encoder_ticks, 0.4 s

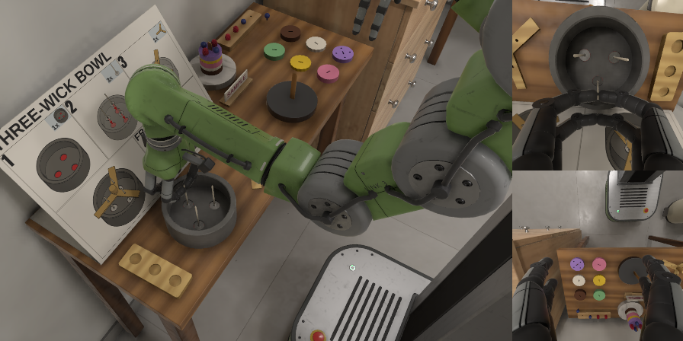R joints 27 -40 62 95 108 161 -9, 328 -321 217, 0 0 -100, 0 100 0, 126, tips 18 -74 147, 18 74 147, -18 74 147, -18 -74 147. L joints -1 8 12 78 139 120 51, 505 194 72, 0 0 -100, -3 100 0, 0, tips 18 7 131, 18 -7 131, -18 -6 130, -18 6 129. Torso joints 845. Base. Camera 145 521 793, 28 -50 -82, -86 -51 1
2352,1589,2758,3133,3279,3884,1950,126,18,-74,147,18,74,147,-18,74,147,-18,-74,147,2042,2139,2184,2935,3627,3419,2629,0,18,7,131,18,-7,131,-18,-6,130,-18,6,129,845,0,0,2048

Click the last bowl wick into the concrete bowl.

2353,1590,2756,3133,3280,3883,1951,126,18,-74,147,18,74,147,-18,74,147,-18,-74,147,2041,2139,2187,2936,3622,3428,2624,0,18,7,130,18,-6,130,-18,-6,129,-18,5,129,845,0,0,2048
